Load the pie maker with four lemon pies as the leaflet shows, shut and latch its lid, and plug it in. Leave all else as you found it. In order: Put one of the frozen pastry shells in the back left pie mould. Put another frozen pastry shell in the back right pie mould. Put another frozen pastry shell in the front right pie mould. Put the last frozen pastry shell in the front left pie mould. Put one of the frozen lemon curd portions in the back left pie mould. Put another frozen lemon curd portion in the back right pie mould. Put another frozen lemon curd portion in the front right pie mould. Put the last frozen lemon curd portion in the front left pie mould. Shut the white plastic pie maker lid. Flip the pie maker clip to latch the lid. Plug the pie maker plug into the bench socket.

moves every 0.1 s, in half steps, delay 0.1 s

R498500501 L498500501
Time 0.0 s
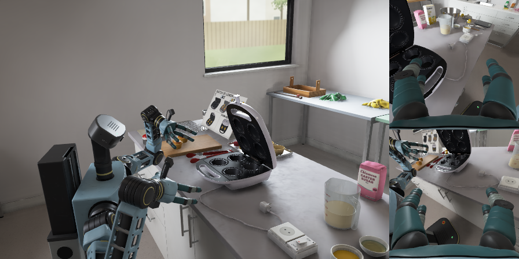C517 R482606461536541584585521453112t519434631i519566631m481566631r481434631e437653397 L483608575573542447444493418112t519566631i519434631m481434631r481566631e435651641

R498496501 L498496501
R498486501e500486500 L498486501e500486500
R498470501e500472500 L498472501e500472500
R496454500e500456500 L496456502e500456500
R496442500e497442499 L496442500e502444499
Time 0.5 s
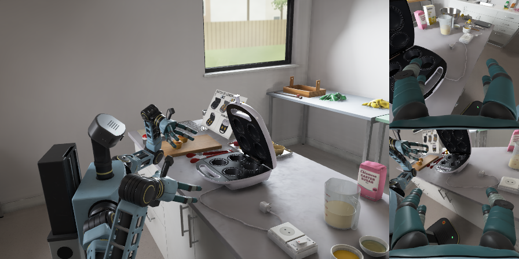C517 R482604461536541584585522453112t519434631i519566631m481566631r481434631e437651397 L483606575573542447444493418112t519566631i519434631m481434631r481566631e435649641

R496432502e497430497 L497432499e504434500
R498438501e497436499 L498436501e504438498
R498438501e499438498 L498438501e502440499
R498444501e500446500 L498444501e500446500
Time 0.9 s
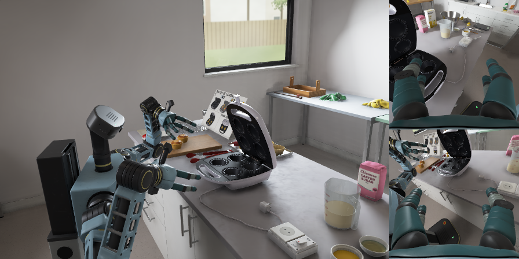C517 R482594461536541584585522453112t519434631i519566631m481566631r481434631e437641396 L483596575573543447444493418112t519566631i519434631m481434631r481566631e435639641

R498444501e500446500 L498444501e500446500
R498446501e500448500 L498446501e500446500
R498448501e500450500 L496448500e500450500
R498448501e500450500 L496448500e500450500
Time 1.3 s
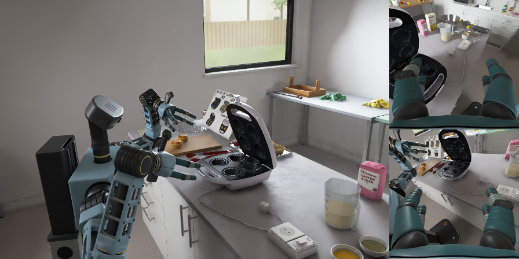C517 R482585461536541584585522453112t519434631i519566631m481566631r481434631e437632396 L483587575573542447444493418112t519566631i519434631m481434631r481566631e435630641

R497446499e500446500 L497446499e500448500
R496444500e500446500 L498446501e500446500
R496446500e500448500 L498448501e500448500
R498448501e500450500 L498448501e500450500
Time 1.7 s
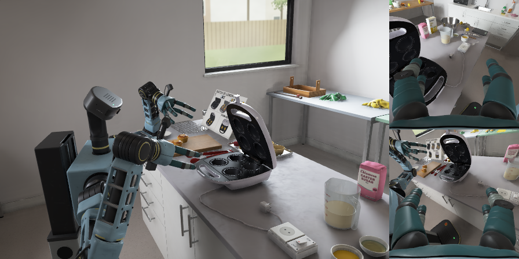C517 R482576461536541584585522453112t519434631i519566631m481566631r481434631e437624396 L483579575573542447444493418112t519566631i519434631m481434631r481566631e435622641

R498452501e501454502 L496452502e498452501
R498460501e504464505 L498460501e496460500
L498474501
hold
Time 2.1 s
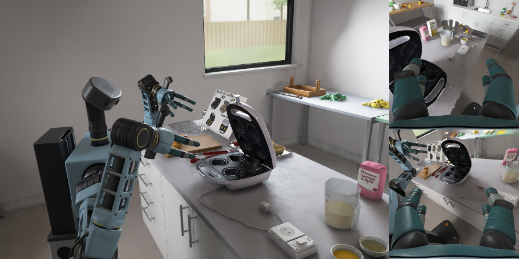C517 R482569461536541584585522453112t519434631i519566631m481566631r481434631e437616397 L483571575573543447444493418112t519566631i519434631m481434631r481566631e435614641

hold
hold
hold
B499502497
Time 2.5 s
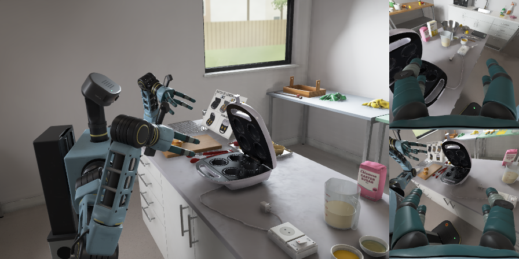C517 R482568461536541584585522453112t519434631i519566631m481566631r481434631e437615397 L483569575573542447444493418112t519566631i519434631m481434631r481566631e435613641

B496506490
B491512481
B487519472
L490498507 B484525463
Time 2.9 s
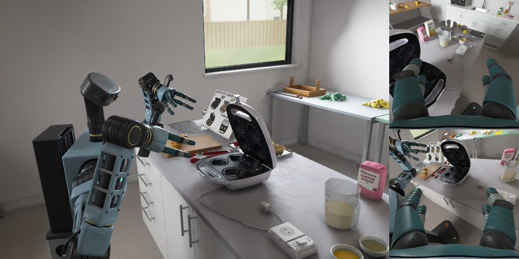C517 R477568460539541582584522450112t519434631i519566631m481566631r481434631e432615398 L483569574571543444441493420112t519566631i519434631m481434631r481566631e436613642

B481530454
B478535447
R499498503 B475540440
B473545434
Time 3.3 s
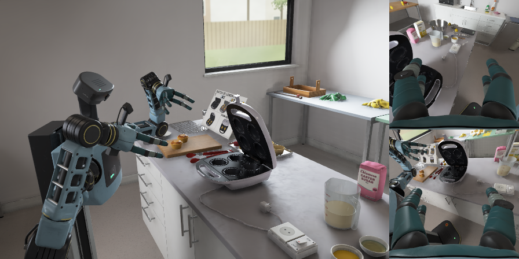C517 R458567462551541576575522438112t519434631i519566631m481566631r481434631e407615406 L480569574562543434430493429112t519566631i519434631m481434631r481566631e443613647

B471548429
B470551424
B468553421
B467555419
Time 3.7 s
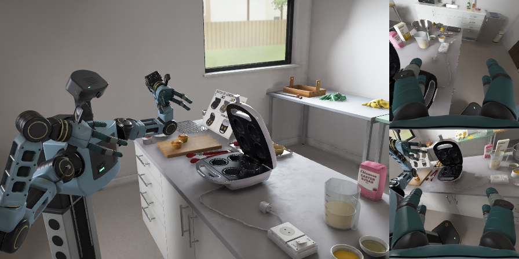C517 R430567470566541563560522423112t519434631i519566631m481566631r481434631e369615425 L475569575547542422416493446112t519566631i519434631m481434631r481566631e455613654

B467555418
B468555418
B468555419
B468554420
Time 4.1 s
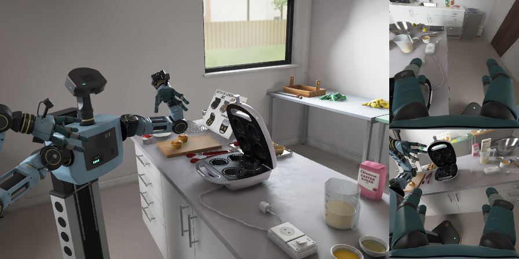C517 R401567486579541545540522411112t519434631i519566631m481566631r481434631e331615457 L471569576526542413405493468112t519566631i519434631m481434631r481566631e470613657

B469551423
B471548428
B473545434
B475541439
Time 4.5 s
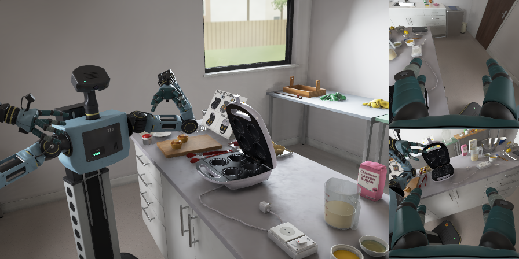C517 R379567507587541526519521404112t519434631i519566631m481566631r481434631e304615495 L467569579506542410401493490112t519566631i519434631m481434631r481566631e485613658

B478536446
B481530454
B484525462
B487520470
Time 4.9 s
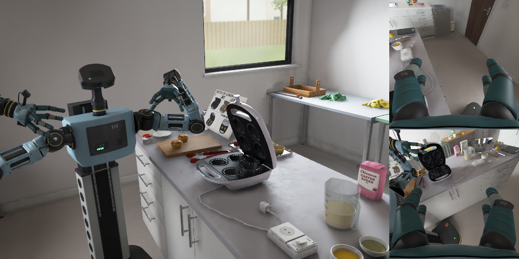C517 R367567523590541512504521402112t519434631i519566631m481566631r481434631e290615525 L466569581492542410400493506112t519566631i519434631m481434631r481566631e496613656

B491514479
B495507488
hold
hold
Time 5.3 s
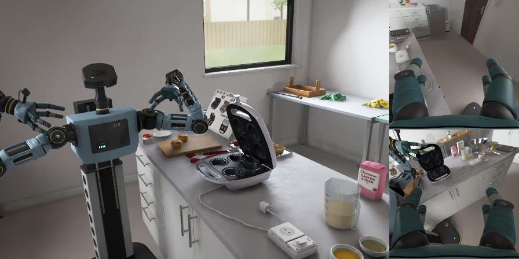C517 R364567529591541507498521402112t519434631i519566631m481566631r481434631e286615538 L465569582487542410401493511112t519566631i519434631m481434631r481566631e500613654

hold
hold
hold
hold
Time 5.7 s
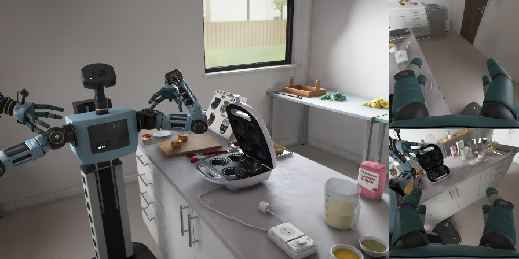C517 R363567528591541508498522402112t519434631i519566631m481566631r481434631e286615538 L465569581487543410401493511112t519566631i519434631m481434631r481566631e500613654

hold
hold
L510504519502494499500t500495500i500505500m500505500r500495500
L524510542503488501500t500488500i500512500m500512500r500488500
L542520573504482500500t500488500i500512500m500512500r500488500
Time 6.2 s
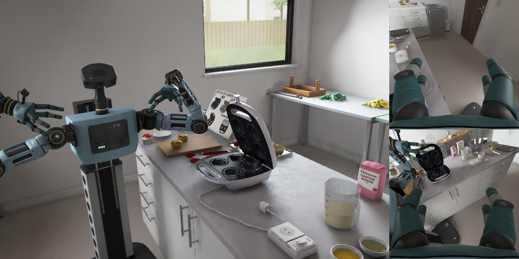C517 R363567528591541508498522402112t519434631i519566631m481566631r481434631e286615538 L465570581488543410401493510112t519565631i519435631m481435631r481565631e500613655

L558526595507476501500t500489500i500511500m500511500r500489500
L567532608509470501500t500497501i500505501m500505501r500495501e480540567
L572534615510468502500t500488501i500518501m500518501r500482501e475540569
L573536617512466502500t500498500i500503500m500503500r500497500e472538573
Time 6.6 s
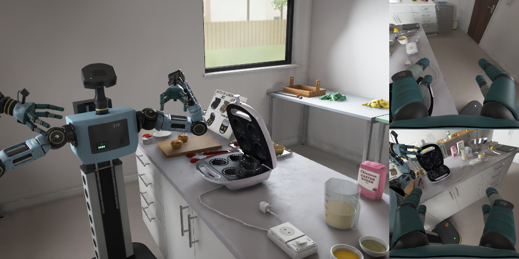C517 R363567529591541508498522402112t519434631i519566631m481566631r481434631e286615538 L473573595498544410400492499087t519551632i519448632m481448632r481552632e498619663

L576534618512466502500t500489500i500517500m500517500r500483500e470538567
L581536614513464501500t500503499i500495499m500495499r500505499e468532563
L586536611513464501500e465528560
L591536607514464503500e461524567
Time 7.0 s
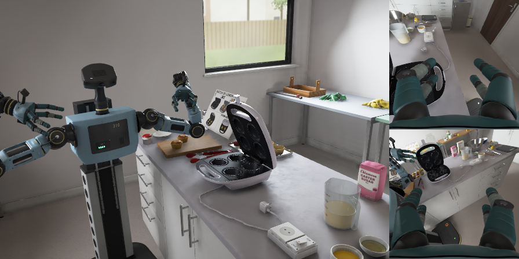C517 R364567529591541508499522402112t519434631i519566631m481566631r481434631e286615538 L486579613513548414402491480067t519543632i519460632m481460632r481540632e493626673

L595536606514466503500e455520573
L596536603515466505500e451514575
L597536602514466503500e450510571
L599538599514464503500e454508561
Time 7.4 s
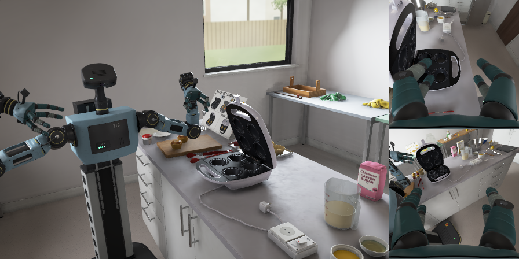C517 R364567529591541508499522402112t519434631i519566631m481566631r481434631e286615538 L502585629527554421408491462081t519549631i519452632m481452632r481548632e487631683

L600540597512464503500e454506556
L602542593512464503500e454500554
L605542590510464504500e449494559
L608544587510462504500e449486559
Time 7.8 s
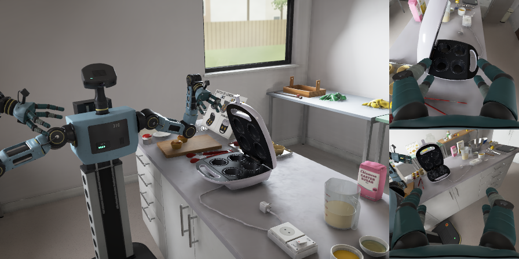C517 R364567529591541508498522402112t519434631i519566631m481566631r481434631e286615538 L518591645539560430416492446081t519549631i519451631m481451631r481549631e479632693

L610546586510462502500e449478559
L609548584510462502500e462478544
L611548583509462501500
L611552579507460501500
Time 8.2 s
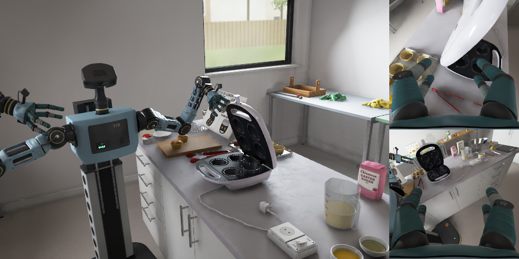C517 R364567529591541508498522402112t519434631i519566631m481566631r481434631e286615538 L536599658550565442429492430081t519549631i519451631m481451631r481549631e472629701

L612556574506458500500
L612562570506456500500
L610566566506456498500
L610568564505454496500
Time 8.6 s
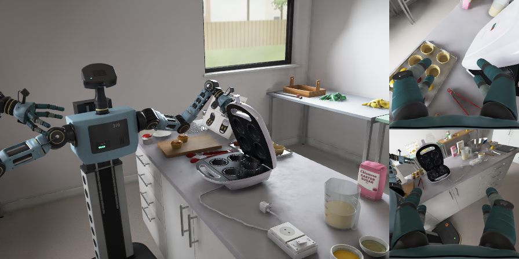C517 R364567529591541508498522402112t519434631i519566631m481566631r481434631e286615538 L555607670560567456445494417081t519549631i519451631m481451631r481549631e471627703

L608572561504454494500
L605578558503452492500
L600582551502450490500
L592586544503450486500
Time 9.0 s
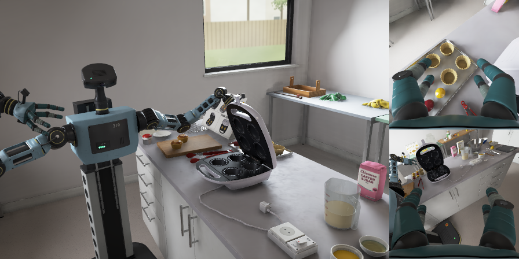C517 R364567529591541508498522402112t519434631i519566631m481566631r481434631e286615538 L573619680569567473467496406081t519549631i519451631m481451631r481549631e473626702

L584588538504450483500
L577586533504452483500
L571582529504456483500
L558568523503462486500
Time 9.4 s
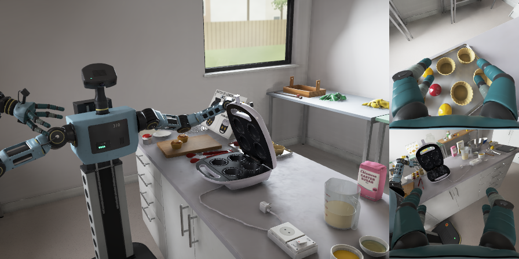C517 R364567529591541508498522402112t519434631i519566631m481566631r481434631e286615538 L588633687578562494493499400081t519549631i519451631m481451631r481549631e474626701

L544550516503472488500
L524530511502482490500
L511514506
hold
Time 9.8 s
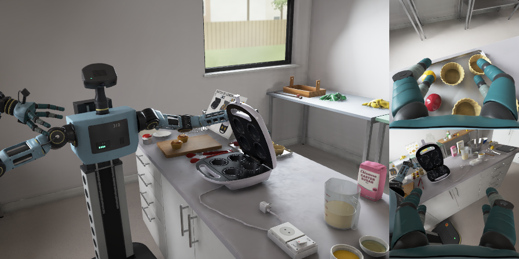C517 R364567529591541508498522402112t519434631i519566631m481566631r481434631e286615538 L596642690582557509511500401081t519549631i519451631m481451631r481549631e477626698

hold
hold
hold
hold
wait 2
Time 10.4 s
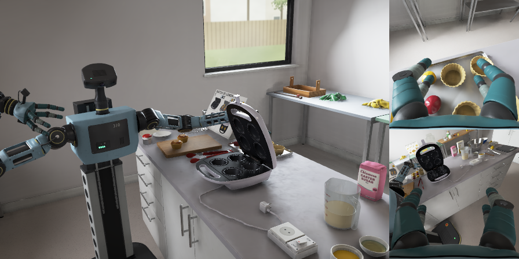C517 R364567529591541508498522402112t519434631i519566631m481566631r481434631e286615538 L597643691582556510513500401081t519549631i519451631m481451631r481549631e477626698

L496498502
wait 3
L505510502
L513524505
L519536505498500501500
L520540507
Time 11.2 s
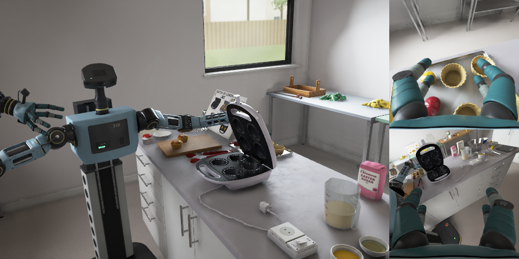C517 R364567529591541508498522402112t519434631i519566631m481566631r481434631e286615538 L598645691582556510512500401081t519549631i519451631m481451631r481549631e478626698

L519538505
L518534506
L517532504
L514528503
